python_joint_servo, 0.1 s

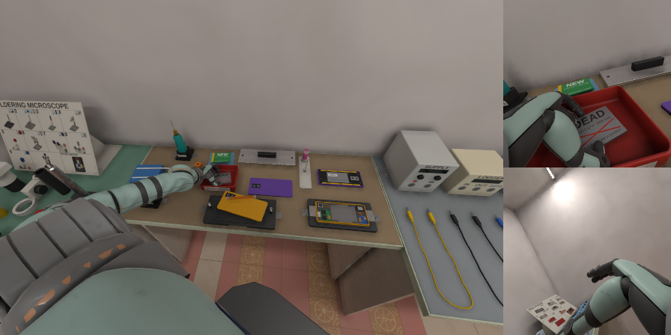R joints -35 14 -3 112 43 52 19, 295 -393 159, 100 5 8, 2 -93 36, 81, tips 13 -10 103, 18 89 104, 3 90 105. L joints -9 57 -12 90 39 -26 83, 405 479 7, 35 -41 -84, -73 -68 2, 31, tips 16 -10 92, 13 -70 92, 5 -38 53. Torso joints 283. Base. Head 37 45. Camera 97 49 658, 50 42 -76, 60 -80 -5
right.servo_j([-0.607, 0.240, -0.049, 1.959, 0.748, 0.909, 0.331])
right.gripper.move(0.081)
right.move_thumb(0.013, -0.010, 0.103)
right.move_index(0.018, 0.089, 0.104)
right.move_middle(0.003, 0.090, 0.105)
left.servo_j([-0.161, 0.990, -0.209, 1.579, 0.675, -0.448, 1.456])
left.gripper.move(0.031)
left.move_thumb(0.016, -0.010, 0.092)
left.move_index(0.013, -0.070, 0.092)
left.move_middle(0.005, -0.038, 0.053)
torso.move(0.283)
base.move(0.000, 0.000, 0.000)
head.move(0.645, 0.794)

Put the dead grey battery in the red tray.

right.servo_j([-0.607, 0.239, -0.049, 1.960, 0.749, 0.908, 0.330])
left.servo_j([-0.155, 0.995, -0.219, 1.573, 0.684, -0.443, 1.452])
left.gripper.move(0.016)
left.move_thumb(0.013, -0.017, 0.090)
left.move_index(0.014, -0.061, 0.090)
head.move(0.644, 0.793)
